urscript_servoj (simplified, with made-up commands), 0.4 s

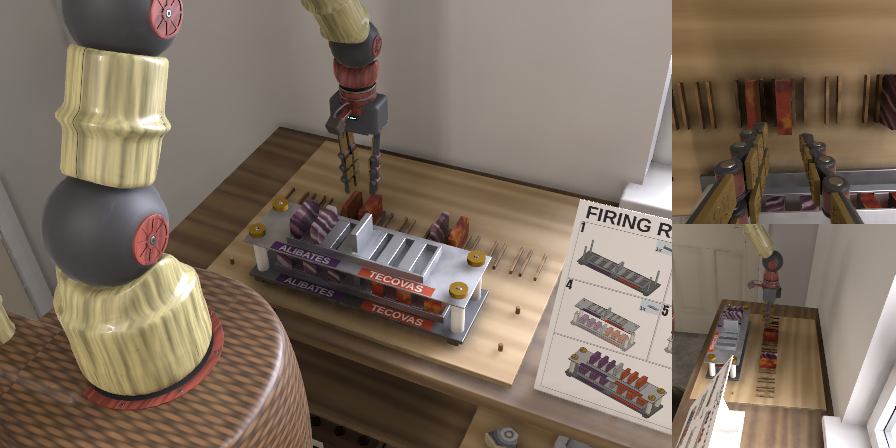R joints 1 28 37 81 1 35 1, 624 -7 129, -1 0 -100, -3 -100 0, 30. Torso joints 324. Base. Camera -388 -516 956, 67 38 -63, 44 -90 -8
servoj([0.0151, 0.4908, 0.6469, 1.4092, 0.0094, 0.6026, 0.0101])
rq_move(196)
set_torso([0.324])
set_base([0.000, 0.000, 0.0000])

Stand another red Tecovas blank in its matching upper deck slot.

servoj([0.0156, 0.5809, 0.6224, 1.3620, 0.0101, 0.5700, 0.0091])
set_base([0.000, 0.000, -0.0001])
